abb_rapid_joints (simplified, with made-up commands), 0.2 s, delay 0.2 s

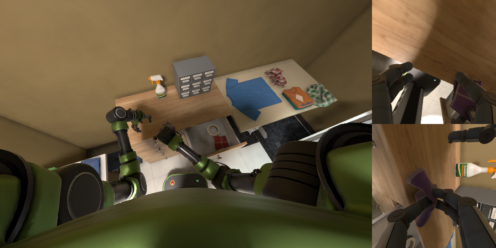R joints -50 1 104 -8 -95 39, 464 98 259, 79 13 -60, 59 9 80, 0, tips 0 -9 145, 12 6 146, -12 6 145. L joints 14 0 112 39 -91 121, 490 247 266, 4 -4 -100, 60 -80 6, 75, tips 0 47 146, 12 -45 147, -12 -45 147. Torso joints 728. Base. Camera 97 -3 1014, 45 -4 -89, -8 -100 0
T_ROB_R: MoveAbsJ [-50.0,1.1,104.2,-8.5,-95.0,39.2], v10, fine, tool0;
T_ROB_R: g_MoveTo 0.0;
T_ROB_R: Set_thumb [0.0,-8.9,145.4];
T_ROB_R: Set_index [11.5,5.6,146.1];
T_ROB_R: Set_middle [-11.5,5.7,145.2];
T_ROB_L: MoveAbsJ [14.4,-0.1,111.7,39.2,-91.2,120.7], v10, fine, tool0;
T_ROB_L: g_MoveTo 75.2;
T_ROB_L: Set_thumb [0.0,46.9,145.8];
T_ROB_L: Set_index [11.5,-45.5,146.7];
T_ROB_L: Set_middle [-11.5,-45.3,147.2];
Set_torso [727.7];
Set_base [0.0,0.0,0.0];

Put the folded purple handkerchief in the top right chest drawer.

T_ROB_R: MoveAbsJ [-46.0,0.8,110.6,-7.0,-105.5,47.7], v150, fine, tool0;
T_ROB_R: Set_thumb [0.0,13.0,133.4];
T_ROB_R: Set_index [11.5,-11.1,138.3];
T_ROB_R: Set_middle [-11.5,-8.2,138.7];
T_ROB_L: MoveAbsJ [18.1,-3.2,116.5,40.2,-92.3,121.5], v100, fine, tool0;
T_ROB_L: g_MoveTo 109.7;
T_ROB_L: Set_thumb [0.0,63.6,145.7];
T_ROB_L: Set_index [11.5,-63.2,146.6];
T_ROB_L: Set_middle [-11.5,-63.1,146.7];
